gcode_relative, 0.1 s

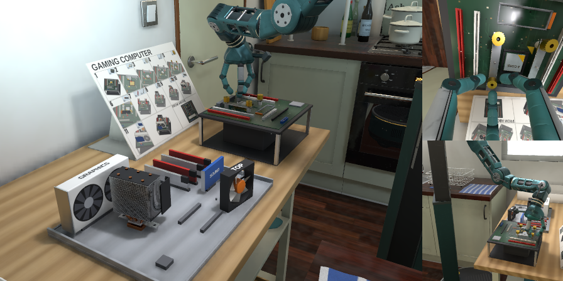R 339 -413 142, 0 0 -100, 83 56 0, 32, tips 0 -24 152, 21 12 152, -21 12 152. Base. Camera 431 759 488, 0 -91 -41, -100 0 0

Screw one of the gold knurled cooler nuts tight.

G91 G1 X-0.2 Y0.6 Z-0.3 A0.0 B0.2 C11.7 S31.7
